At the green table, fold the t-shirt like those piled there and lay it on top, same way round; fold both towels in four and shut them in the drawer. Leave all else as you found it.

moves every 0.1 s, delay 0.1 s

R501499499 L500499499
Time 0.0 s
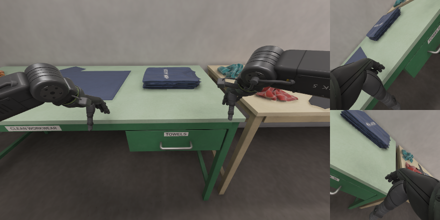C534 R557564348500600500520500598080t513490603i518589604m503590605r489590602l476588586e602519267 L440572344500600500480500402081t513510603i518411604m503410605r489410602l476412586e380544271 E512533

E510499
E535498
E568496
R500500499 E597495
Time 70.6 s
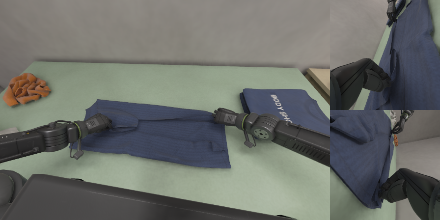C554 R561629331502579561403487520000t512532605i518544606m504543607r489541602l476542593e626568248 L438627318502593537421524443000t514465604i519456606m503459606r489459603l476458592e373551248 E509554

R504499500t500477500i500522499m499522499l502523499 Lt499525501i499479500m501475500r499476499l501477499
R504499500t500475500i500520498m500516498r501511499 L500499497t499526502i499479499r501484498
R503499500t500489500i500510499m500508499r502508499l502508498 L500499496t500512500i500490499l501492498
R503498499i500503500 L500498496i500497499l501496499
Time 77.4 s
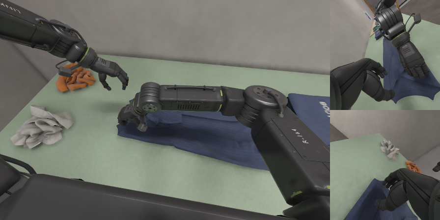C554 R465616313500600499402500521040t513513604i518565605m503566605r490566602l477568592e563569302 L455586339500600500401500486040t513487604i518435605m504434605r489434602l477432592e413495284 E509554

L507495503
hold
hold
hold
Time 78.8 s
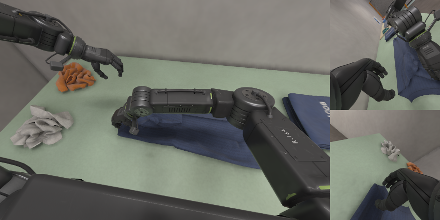C554 R460618312500600500402500521040t513513604i518565605m503566605r490566602l477568592e557571302 L450578347513598518404516479040t513487604i518435605m504434605r489434602l477432592e404498278 E509554

L444469529530477479500e445546459
L441476528530474478500e446559461
L444488526528473478500e450573465
L452502526524473478500e458586476
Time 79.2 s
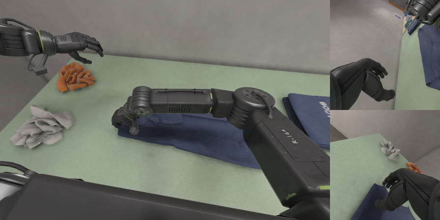C554 R460618313500600500402500521040t513513604i518565605m503566605r490566602l477568592e557571302 L434567358525582552417546468040t513487604i518435605m504434605r489434602l477432592e387510265 E509554

L465517529518473479500e468597488
L478535535507472481500
Re499501500 L494552538493475484500e494598518
L514564537480483489500e506586532
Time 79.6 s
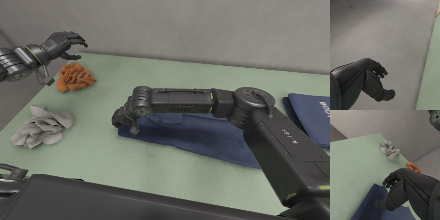C554 R460617313500600500402500521040t513513604i518565605m503566605r490566602l477568592e558571302 L420569368523562575442571460040t513487604i518435605m504434605r489434602l477432592e376537259 E509554

L535568532471495495500e518569544
L555568525467508502500e526551554
L570566514466521509500e533534562
L579560503468531514500e537519563
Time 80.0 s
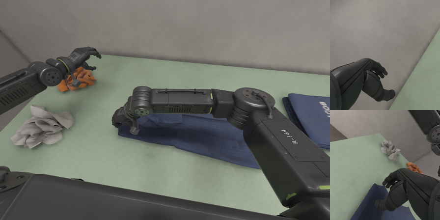C554 R460618313500600500402500521040t513513604i518565605m503566605r490566602l477568592e558571302 L425590379519577561455562436040t513487604i518435605m504434605r489434602l477432592e379562269 E509554

L581546493472539517500e541503565
L577529486477544518500e543492561
L568511482483546518500e544480558
L557497481487545517500e544472552
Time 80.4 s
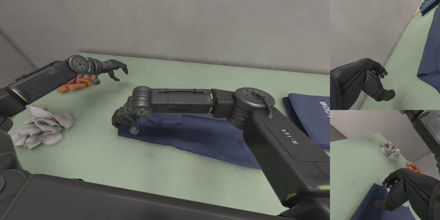C554 R460617312500600500402500521040t513513604i518565605m503566605r490566602l477568592e557571302 L449608378521595524425532442040t513487604i518435605m504434605r489434602l477432592e390566289 E509554

L545486482491543515500e542466544
L534479484494540514500e541464538
L525475486496536512500e537464530
Re499500500 L517474489497531510500e534466524
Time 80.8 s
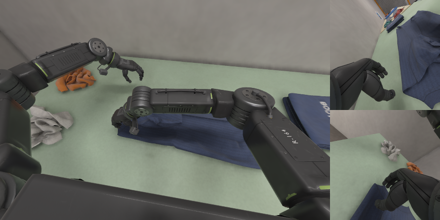C554 R460617312500600500402500521040t513513604i518565605m503566605r490566602l477568592e557571302 L465607372511599505402512482040t513487604i518435605m504434605r489434602l477432592e403556303 E509554

L512475491498525508500e529471518
L507478494499519506500e523478513
L505484496500512504500e515484507
L503490497500507503500
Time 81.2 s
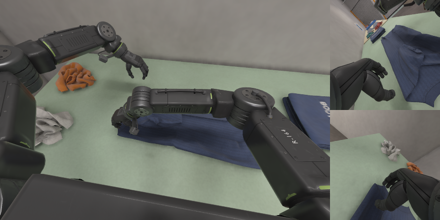C554 R460617312500600500402500521040t513513604i518565605m503566605r490566602l477568592e557571302 L469599369502600500401502512040t513487604i518435605m504434605r489434602l477432592e412547310 E509554

hold
L501498498
hold
hold
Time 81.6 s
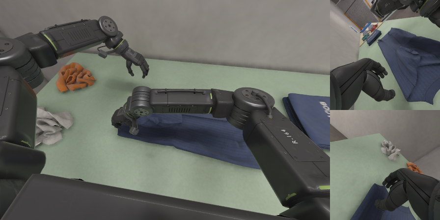C554 R460618312500600500402500521040t513513604i518565605m503566605r490566602l477568592e557571302 L469597369500600500402500518040t513487604i518435605m504434605r489434602l477432592e414544311 E509554

hold
hold
L501499498
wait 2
R498502499 L502513499
R496505499 L503526501500501500500
R494508499 L504537501
R493509499 L503540502
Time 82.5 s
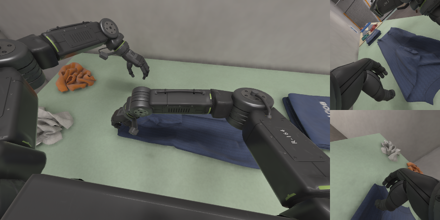C554 R459618312500600500402500521040t513513604i518565605m503566605r490566602l477568592e556571302 L470600369500600500402500518040t513487604i518435605m504434605r489434602l477432592e414546311 E509554

R493509499 L503539501500501500500e511518504
R494509498e492510497 L503536501501501499500
R495509498e494514495 L503533500501502499500
R496510498e495516494 L502530501
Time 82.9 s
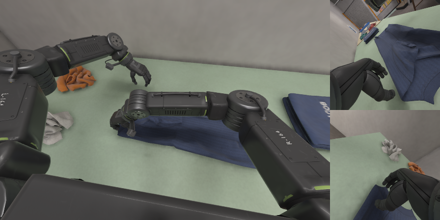C554 R457621312500600500402500521040t513513604i518565605m503566605r490566602l477568592e554573301 L471613370500600499402500519040t513487604i518435605m504434605r489434602l477432592e417552312 E509554

R497510499e496514495 L502527500
R499510499 L501523500500501500500
R500510499 L501520499
R500510498 L501517499
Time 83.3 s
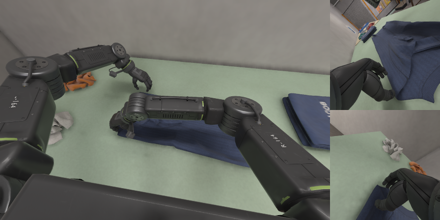C554 R456624312500600500402500521040t513513604i518565605m503566605r490566602l477568592e553578300 L471622371501600500402501521040t513487604i518435605m504434605r489434602l477432592e420557313 E509554

R500511499 L501515498
R501510499 L501513498
R501510499 L500512498
R501509499 L501510499
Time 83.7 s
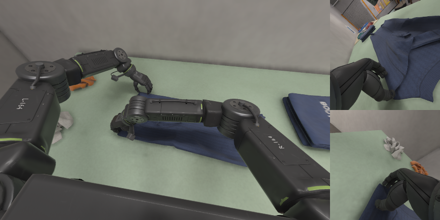C554 R455628312500600500402500521040t513513604i518565605m503566605r490566602l477568592e552579299 L471627370501600500402501521040t513487604i518435605m504434605r489434602l477432592e422560314 E509554

R501508499 L501508499
R501507499e499510495 L501507499
R500506499e499512494 L501505499
R500505499e500513493 L501504499
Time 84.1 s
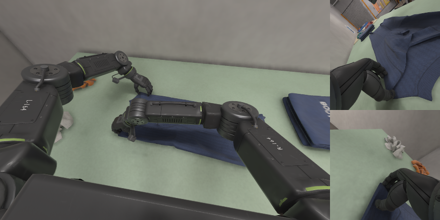C554 R455631312500600500402500521040t513513604i518565605m503566605r490566602l477568592e552581298 L471631371501600500402501521040t513487604i518435605m504434605r489434602l477432592e423562314 E509554

hold
R501502499
Rt500500501 Lm499499500
Rt501500501 Li500499500
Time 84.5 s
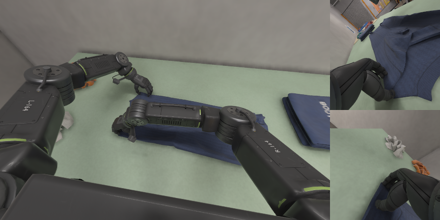C554 R455632312500600500402500521040t512513604i518565605m503566605r490566602l477568592e552584297 L471631371501600500402501521040t513487604i518435605m504435605r489434602l477432592e423563314 E509554

hold
Lm500499501
R501502499 L500501499i500499501
Rt501505500i500496500m500496500r500495500l500495500 Lt500496501i500504501m500503501r500505500l500505500
R503502498i500495500 L502501498t500495500m500504500l500506500
R505502498m500495500r500495500l500495500 L504501498i500506499m500504500r500505500
R506502498t501505500i500495500m500496500r500495500l500495500 L505502498t500495500i500507499m500505500r500505500l500505500
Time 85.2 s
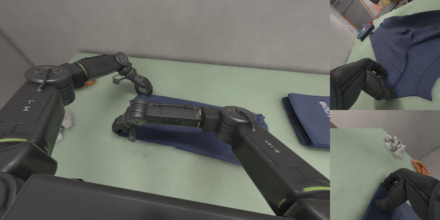C554 R455632312500600500402500521036t512514605i517562605m503563605r490563602l477564592e552584297 L471631371501600500402501521035t513485605i518437606m503437605r489437602l477436592e423563314 E509554

R506502498t501505500i500495500m500496500r500495500l500495500 L505501498i500506500r500505500l500505500
R506502498t501505500i500495500m500496500r500495500l500495500 L505501498t500496500m500504501r500505500l500505500
R505502498t501505500i500495500m500496500r500495500l500495500 L504501498t499496500i500505500m500503501r500506500l500505500
R505502499t501504500i500495500m500496500r500495500l500495500 L504501498t499495500i500506500m500504501r500505500l500505500
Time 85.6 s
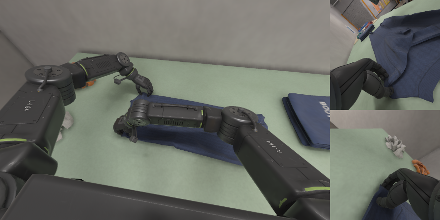C554 R457632312500600500402500521025t512520604i517557605m503558605r490557602l477559592e553585297 L473631371501600500402501521025t513480605i518443606m503442605r489443602l476442592e424563314 E509554

R504502499t501504500i500495500m500496500r500495500l500495500 L504501498i500506500m500504501r500506500l500505500
R504502499t501504500i500495500m500495500r500494500l500495500 Lt500495500i500506500m500504501r500506500l501505500
R504502499t501504500i500494500m500495500r500494500l500495500 L503502498t500494500i500507500m500505500r500506500l501505500
Rt501505500i500494500m500495500r500494500l500495500 Lt500494500i500507500m500505500r500506500l500505500
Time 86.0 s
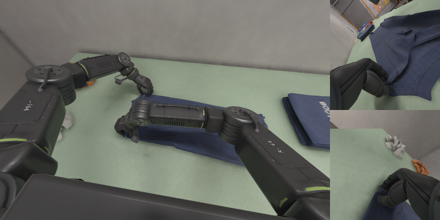C554 R458632312500600500402500521016t512524604i518553606m503554605r490551602l476552592e554585297 L474631371501600500402501521016t513477605i518449606m504448605r489450602l477448592e424563315 E509554

R503502499t501505500i500493499m500495500r500494500l501495500 L502502498t500493499i500508499m500505500r500506500l500505500
Rt501505500i500492499m500495500r500494499l501495500 Lt500493499i500509498m500505500r500506500l500505500
Rt501506500i500492499m500495500r500494499l500495500 Lt500492500i500506499m500505500r500506500l500505500
R502503499t501502500i500492499m500494500r500494499l500495500 Lt500497499i500503499m500506499l500505500
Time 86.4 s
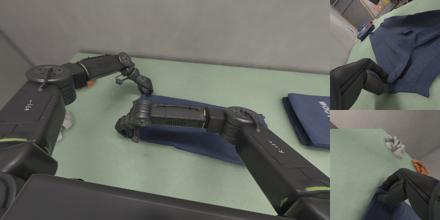C554 R458631312500600500402500521009t512526605i518548606m503548606r490544603l477546592e555585297 L475631370501600500402501521008t513474605i518454606m504452606r489457603l477454592e424563315 E509554

Rt501502499i500497498m500494499l500495500 Lm500504499l500504500
Ri499498499m500493499 L500503499t501481494i499511496m500506498
Rm500493499 Lt503466486i498517493m501508496
Rt503516496i499491497m501496498 Lt505455475i497523487m501512493
